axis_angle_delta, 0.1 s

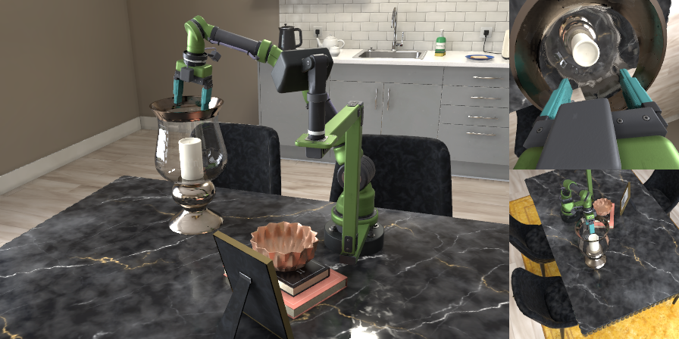R 490 20 1170, 20 -6 -98, 98 -8 21, 84. Camera -237 1309 1502, 36 -87 -35, -93 -37 -3

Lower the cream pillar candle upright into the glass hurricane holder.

position: -1.8 0.5 4.8; rotation: 0.39 -0.92 0.06 7.8
